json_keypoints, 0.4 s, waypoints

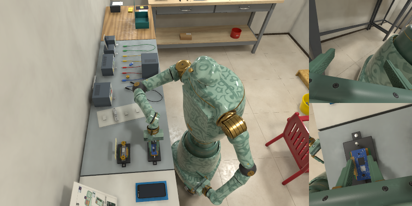R 454 66 897, 15 39 -91, 93 -37 -1, 31. L 238 224 565, 21 -91 -34, -96 -25 7, 110. Base. Camera 724 615 2029, -29 -58 -76, -90 44 1
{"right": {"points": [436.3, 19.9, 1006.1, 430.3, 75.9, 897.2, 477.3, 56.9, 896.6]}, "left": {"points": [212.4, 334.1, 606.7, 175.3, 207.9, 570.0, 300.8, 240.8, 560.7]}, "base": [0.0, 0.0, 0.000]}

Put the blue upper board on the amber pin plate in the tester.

{"right": {"points": [436.2, 19.8, 998.1, 444.2, 70.3, 889.0, 463.4, 62.5, 888.8]}, "left": {"points": [212.7, 333.9, 607.7, 175.2, 207.7, 571.6, 300.5, 240.6, 560.7]}, "base": [0.3, 0.8, 0.000]}
